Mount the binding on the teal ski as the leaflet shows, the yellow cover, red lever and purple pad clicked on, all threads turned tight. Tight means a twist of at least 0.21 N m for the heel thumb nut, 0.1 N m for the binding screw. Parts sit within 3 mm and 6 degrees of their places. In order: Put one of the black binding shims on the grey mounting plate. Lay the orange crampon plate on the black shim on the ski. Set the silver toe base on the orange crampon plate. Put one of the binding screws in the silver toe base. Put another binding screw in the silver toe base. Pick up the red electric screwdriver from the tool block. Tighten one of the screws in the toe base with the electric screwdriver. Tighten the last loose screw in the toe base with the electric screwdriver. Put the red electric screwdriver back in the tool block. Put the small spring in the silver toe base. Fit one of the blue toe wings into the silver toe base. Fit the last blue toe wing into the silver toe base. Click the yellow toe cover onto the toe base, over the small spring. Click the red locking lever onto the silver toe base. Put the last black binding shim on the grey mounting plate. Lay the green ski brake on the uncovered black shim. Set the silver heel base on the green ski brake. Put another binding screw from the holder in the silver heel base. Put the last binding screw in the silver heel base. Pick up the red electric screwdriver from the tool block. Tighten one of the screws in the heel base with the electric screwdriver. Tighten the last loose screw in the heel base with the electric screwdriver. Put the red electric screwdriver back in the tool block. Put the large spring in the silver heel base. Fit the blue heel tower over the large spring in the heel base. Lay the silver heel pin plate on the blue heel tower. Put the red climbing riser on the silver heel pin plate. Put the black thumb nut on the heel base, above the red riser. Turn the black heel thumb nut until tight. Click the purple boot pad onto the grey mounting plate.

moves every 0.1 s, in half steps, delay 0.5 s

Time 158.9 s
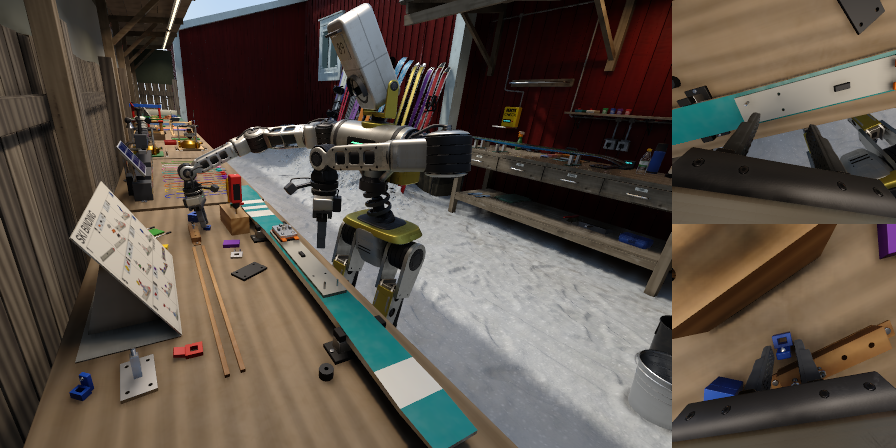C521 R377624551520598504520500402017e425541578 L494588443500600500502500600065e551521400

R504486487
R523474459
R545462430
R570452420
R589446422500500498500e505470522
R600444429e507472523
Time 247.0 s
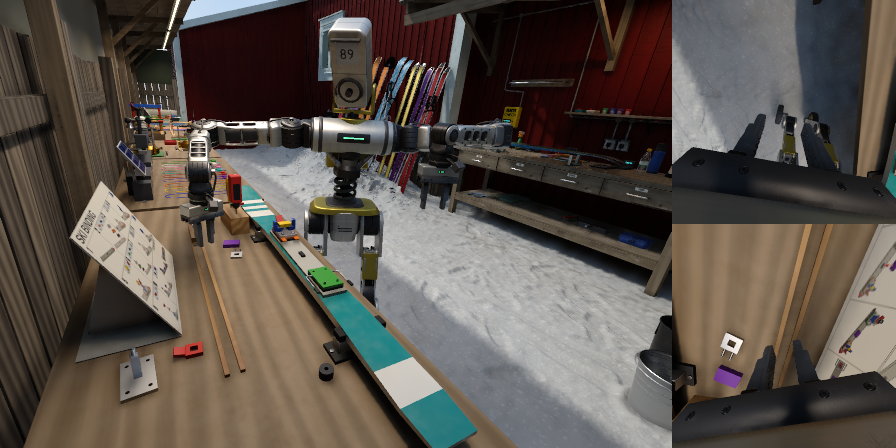C521 R409607470500600500443500418026e389534540 L580573483500600500400500492050e636520523

R500500500 B500500555
B500500544
B500500531
R498500500 L498500498 B500500516
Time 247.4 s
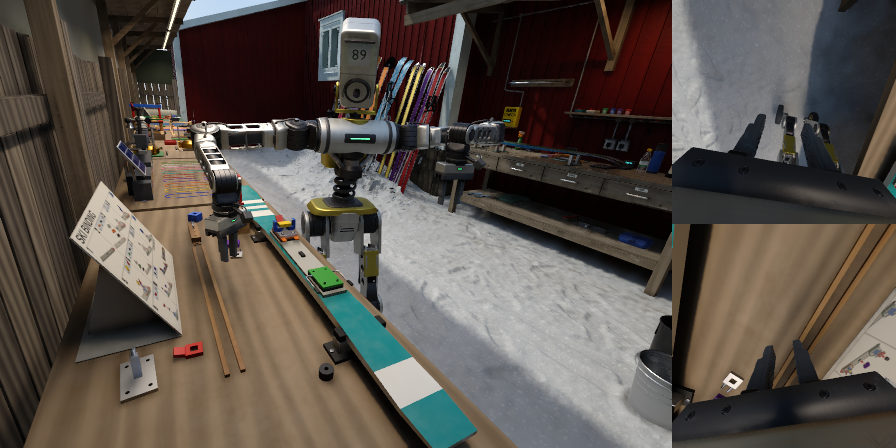C521 R434607449500600500462500407026e399534513 L597573499500600500404500470050e644520550

R496500501 B503500504
B512500499
B524500499
B536500500
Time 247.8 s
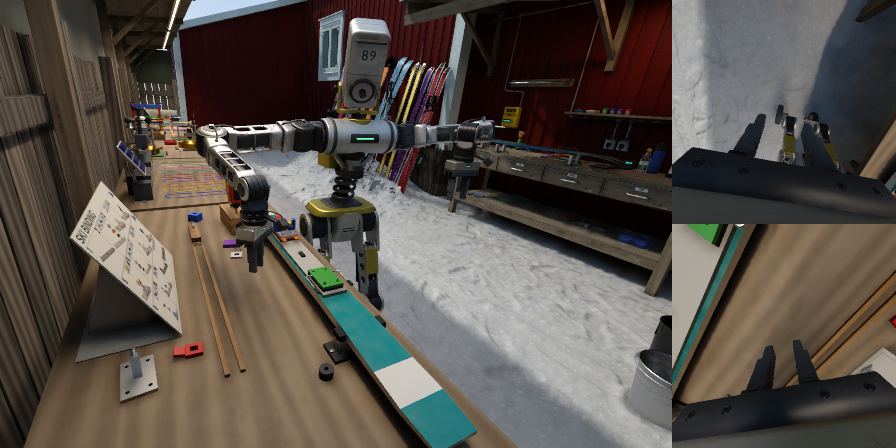C521 R454607437500600500477500403026e410534494 L607573512500600500410500456050e645520572

R502502498 L501502496 B546500500
B555500500
B561500500
B565500500
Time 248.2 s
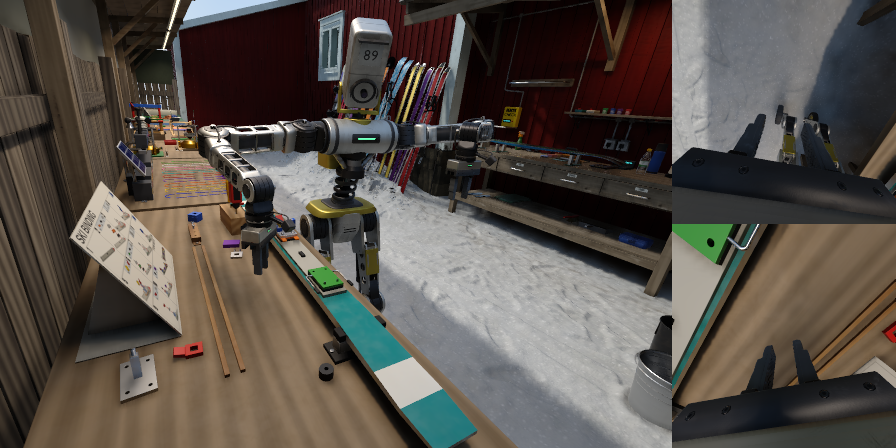C521 R457607433500600500478500402026e414534487 L610573509501600500411500455050e648520571

B566500500
B565500500
B562500500
B556500499
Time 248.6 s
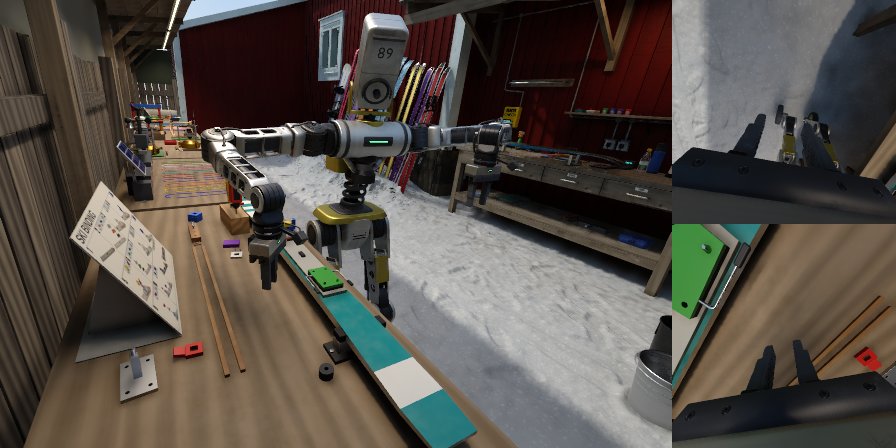C521 R467607412500600500478500402026e424534467 L620573489500600500411500455050e658520550

B549500499
B540500500
B529500500
B517500500
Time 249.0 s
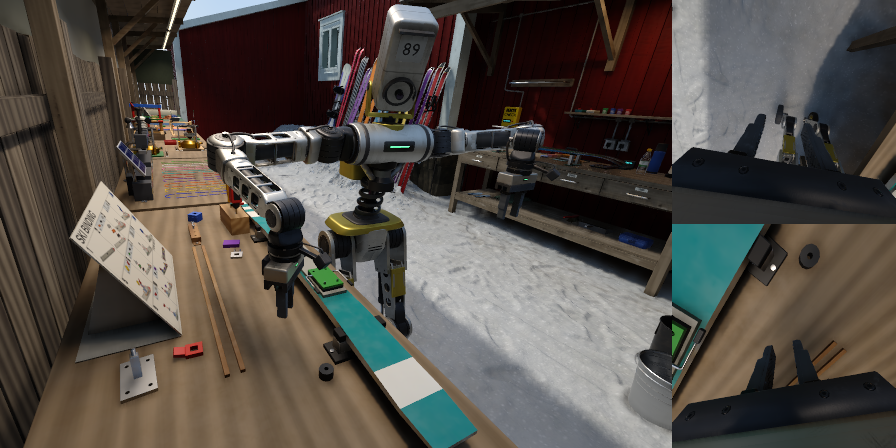C521 R480607387500600500478500402026e437534442 L633573463500600500411500455050e670520525

hold
hold
R490494501500502500500 B500500500
R478490499500506500500
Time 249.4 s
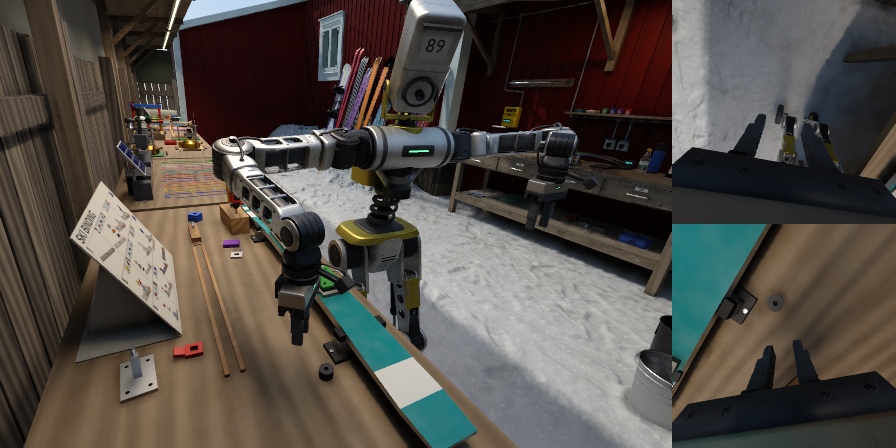C521 R487607372500600500478500402026e443534429 L640573448500600500411500455050e677520512

R455490496500512500500
R431490497500518500500
R403490496500528500500
R384492495500536500500
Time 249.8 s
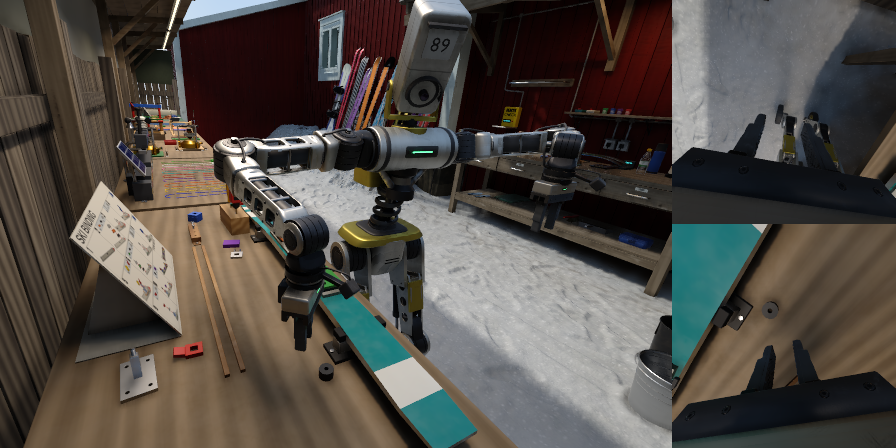C521 R488607370500600500478500402026e445534425 L641573446500600500411500455050e679520508

R372494494500540500500
R368496493500542500500
R366500493500544500500
R368502493500544500500
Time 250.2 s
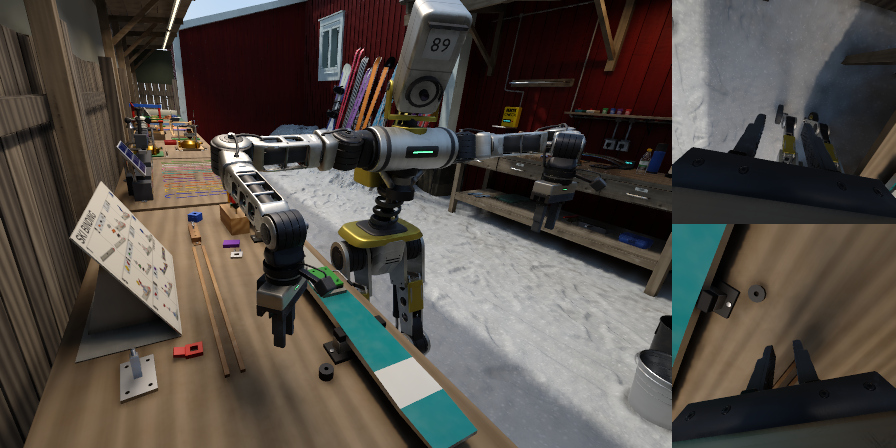C521 R474605369500600500465500406026e441532431 L641573446500600500411500455050e679520508

R370506495500542502500
R376508494500538502500
R397512495500530502500
R419514496500522502500
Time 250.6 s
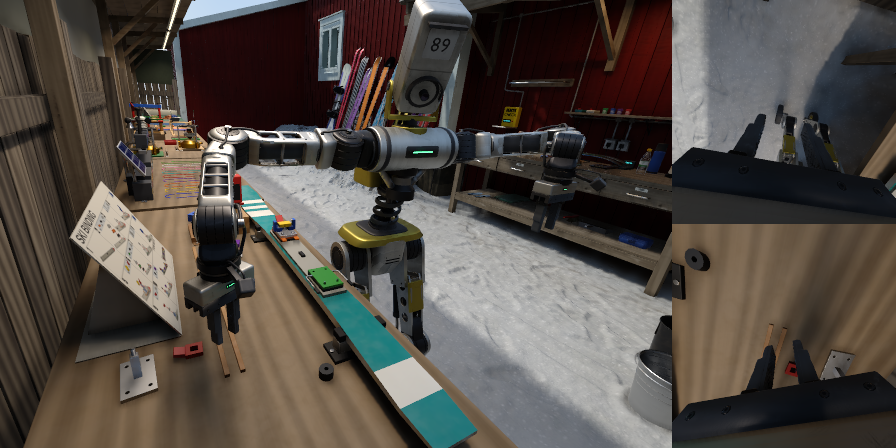C521 R449604368501600500441501419026e439529436 L641573446500600500411500455050e679520508

R445514497498514502500
R467512498498508502500
R486506500
R496502499
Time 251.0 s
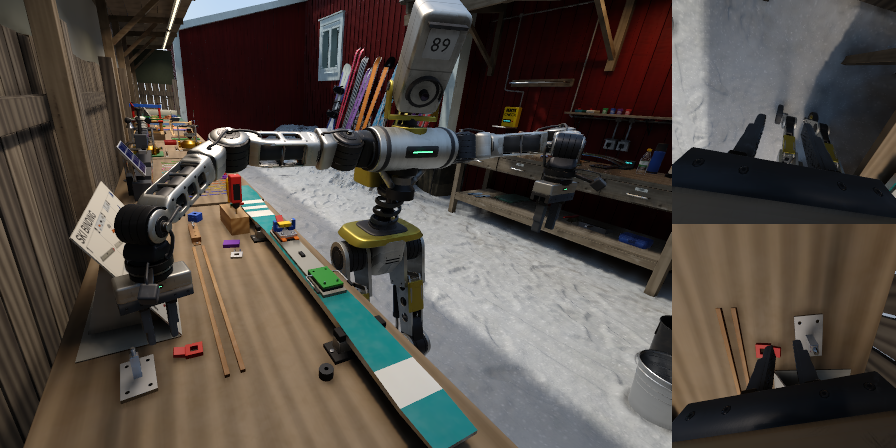C521 R420605367501600500418501442026e440531433 L641573446500600500411500455050e679520508

R500500498500500500500
hold
hold
R498512500
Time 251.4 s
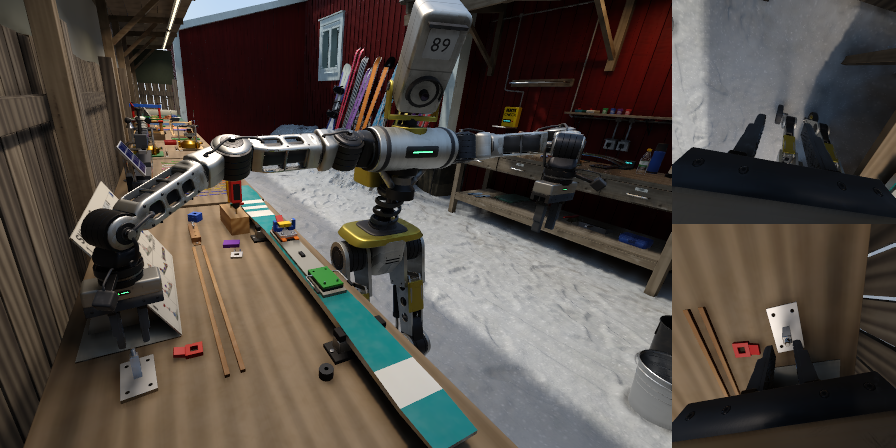C521 R412608367500600500414500448026e442533430 L641573446500600500411500455050e679520508

R496526499500502500500
R496542499
R498550498
R500546500
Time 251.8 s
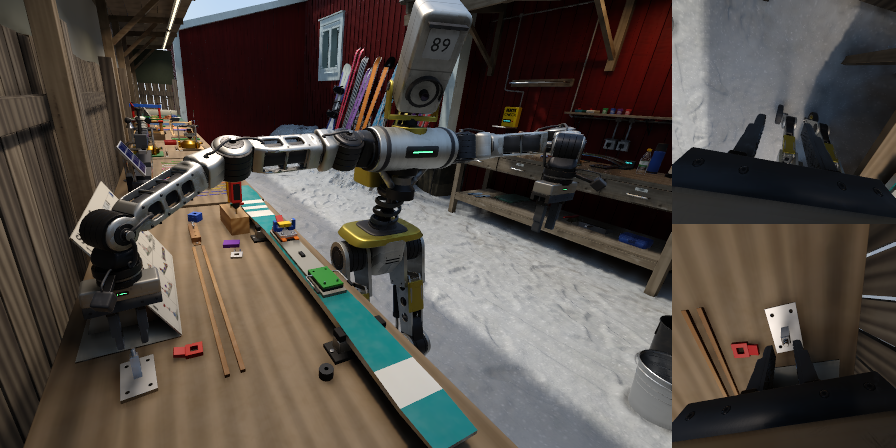C521 R412608367500600500414500448026e443534429 L641573446500600500411500455050e679520507

R500534500
R500518500
hold
R498500500
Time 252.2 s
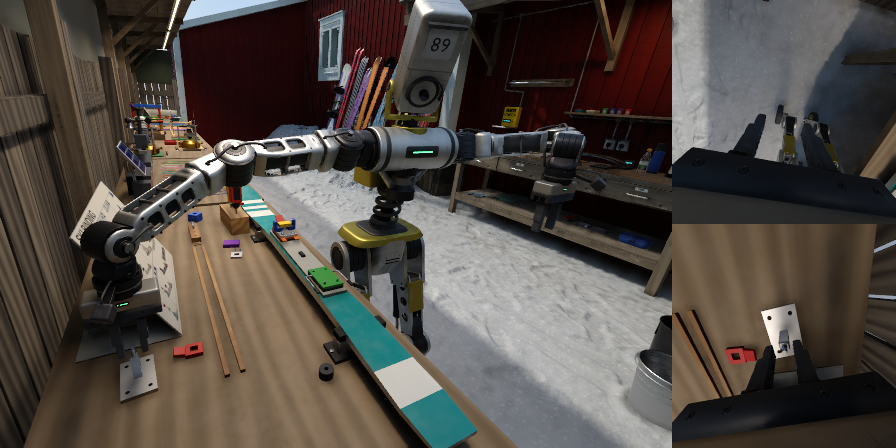C521 R411614366500600500414500449026e444536427 L641573446500600500411500455050e679520507

R498500500500500500474
hold
hold
hold
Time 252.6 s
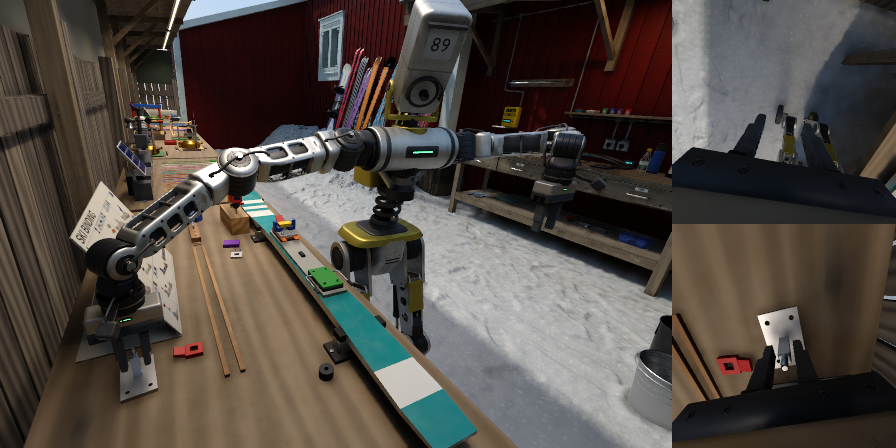C521 R411620366500600500414500449026e447540424 L641573446500600500411500455050e679520507

hold
hold
R502492500
R506484501500498500500
